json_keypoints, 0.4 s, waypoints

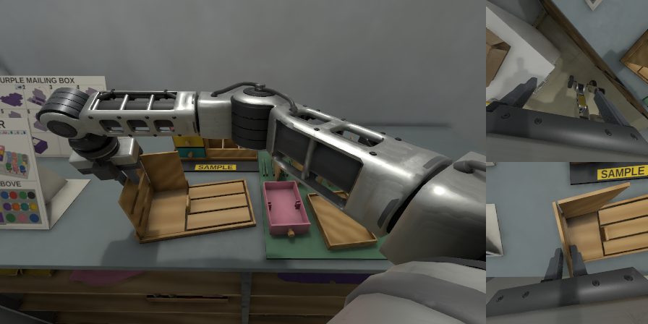R 539 32 998, 24 -9 -97, -34 -94 0, 16. L 401 339 1158, 0 0 -100, 0 -100 0, 110. Base. Head -30 41. Camera 113 -42 1346, 65 -37 -66, -49 -87 0
{"right": {"points": [509.8, 42.5, 1114.2, 545.0, 48.7, 998.2, 532.6, 14.5, 998.3]}, "left": {"points": [401.2, 339.5, 1278.0, 401.2, 274.5, 1158.0, 401.0, 404.5, 1158.0]}, "base": [0.0, 0.0, 0.000], "head": [-0.517, 0.718]}

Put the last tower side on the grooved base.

{"right": {"points": [494.9, 32.5, 1166.8, 531.3, 38.7, 1051.2, 518.6, 4.6, 1051.0]}, "left": {"points": [401.0, 339.4, 1278.0, 401.0, 274.4, 1158.0, 400.9, 404.4, 1158.0]}, "base": [0.0, 0.0, -0.001]}
